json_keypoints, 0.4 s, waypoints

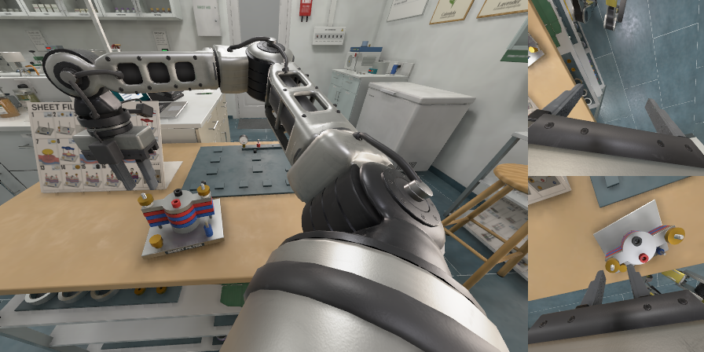R 460 -217 970, -1 0 -100, -87 -49 1, 39. L 407 224 1170, 0 0 -100, 0 100 0, 110. Base. Head -62 36. Camera 82 -77 1210, 38 -71 -59, -88 -47 0
{"right": {"points": [460.9, -216.4, 1090.3, 485.7, -202.2, 970.1, 434.5, -231.3, 970.6]}, "left": {"points": [407.7, 224.3, 1290.5, 407.5, 289.2, 1170.4, 407.2, 159.2, 1170.6]}, "base": [0.0, 0.0, 0.000], "head": [-1.082, 0.629]}

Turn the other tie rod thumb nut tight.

{"right": {"points": [465.3, -211.9, 1083.3, 490.3, -196.2, 963.4, 440.3, -227.3, 963.3]}, "left": {"points": [407.2, 223.7, 1290.9, 407.0, 288.5, 1170.8, 406.7, 158.5, 1171.0]}}
